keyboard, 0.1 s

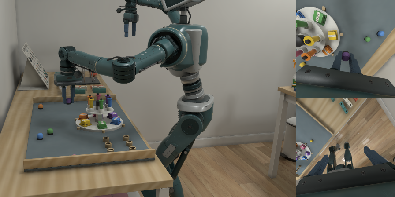R -99 168 1989, 0 100 0, 31 0 95, 110. L -335 420 1415, 0 100 -1, -87 -1 -48, 23. Base. Camera 557, 1 27 96, 100 -4 0

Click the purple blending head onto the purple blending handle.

L> d18 r9 w11 x9
